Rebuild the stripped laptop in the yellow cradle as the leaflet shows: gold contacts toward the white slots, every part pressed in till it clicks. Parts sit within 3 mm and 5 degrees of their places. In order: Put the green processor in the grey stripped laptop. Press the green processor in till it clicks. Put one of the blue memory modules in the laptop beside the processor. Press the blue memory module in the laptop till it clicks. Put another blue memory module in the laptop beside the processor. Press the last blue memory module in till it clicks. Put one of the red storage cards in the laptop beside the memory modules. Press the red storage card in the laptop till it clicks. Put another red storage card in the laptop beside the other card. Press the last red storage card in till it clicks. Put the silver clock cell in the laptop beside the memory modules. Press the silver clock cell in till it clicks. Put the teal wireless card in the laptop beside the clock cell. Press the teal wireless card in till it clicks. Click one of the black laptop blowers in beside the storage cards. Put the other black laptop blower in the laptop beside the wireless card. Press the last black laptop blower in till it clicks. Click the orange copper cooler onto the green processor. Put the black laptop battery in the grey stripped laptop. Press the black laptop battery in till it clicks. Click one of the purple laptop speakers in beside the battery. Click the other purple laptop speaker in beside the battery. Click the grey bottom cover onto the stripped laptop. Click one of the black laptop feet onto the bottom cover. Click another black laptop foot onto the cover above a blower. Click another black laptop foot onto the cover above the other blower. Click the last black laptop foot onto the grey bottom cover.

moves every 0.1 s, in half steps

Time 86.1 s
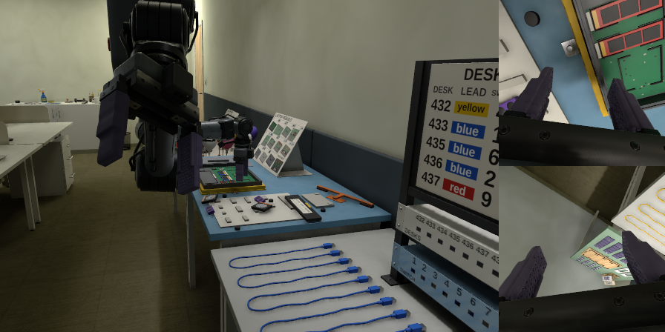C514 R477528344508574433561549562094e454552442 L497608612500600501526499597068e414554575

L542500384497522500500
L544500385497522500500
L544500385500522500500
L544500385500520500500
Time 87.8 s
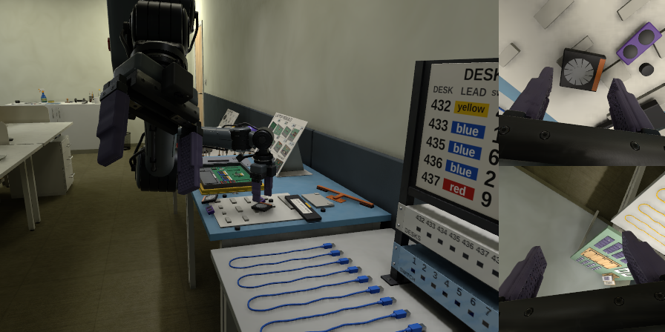C514 R477528344508574433561549562094e454552442 L515611561500600500555500583068e426554579

L498530501
L500532500
L500528500
L500518500
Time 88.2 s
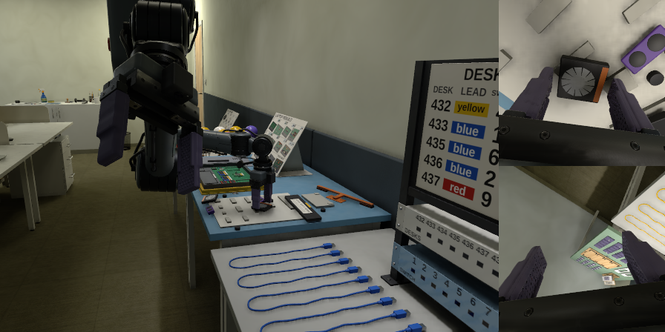C514 R477528344508574433561549562094e454552442 L515618561500600499556500583068e426554578

L500508500
hold
hold
L500500500500500500480
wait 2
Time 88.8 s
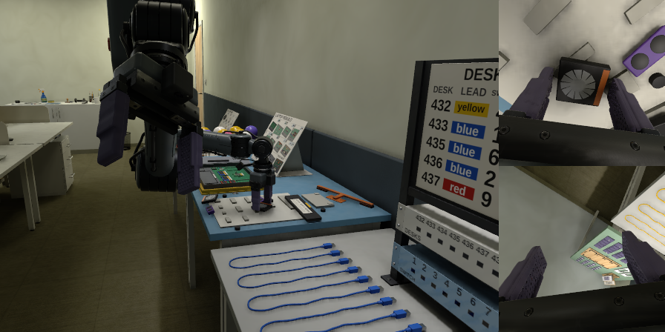C514 R477528344508574433561549562094e454552442 L515619561500600499556500583068e426554578

hold
hold
hold
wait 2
L500492507500502500490
